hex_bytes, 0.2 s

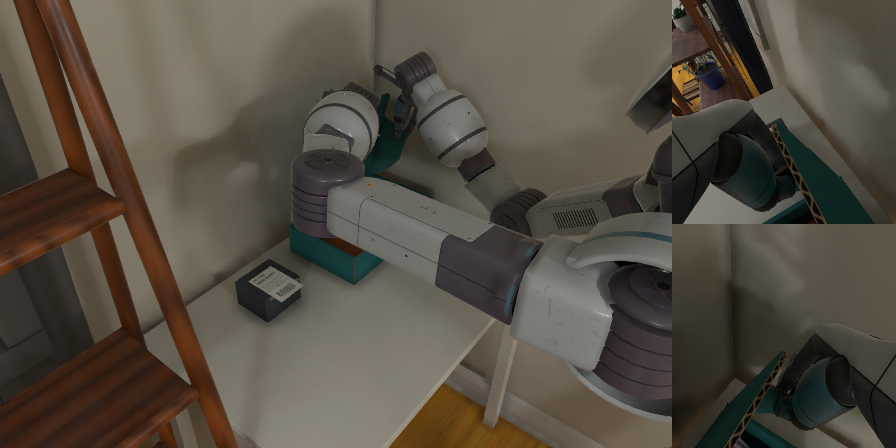R 170 744 1480, -28 96 3, 51 13 85, 0, tips 22 51 153, 30 69 154, 6 75 154. L -69 754 1194, -6 96 27, 72 -15 68, 0, tips 22 -47 153, 30 -65 154, 5 -68 154. Base. Camera 999, -1 58 81, 100 1 0

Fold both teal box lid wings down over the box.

7DD7CA80E82E85E8D1FF48008008008008008008008008007D78338107E5861748FF4800800800800800800800800800800800800
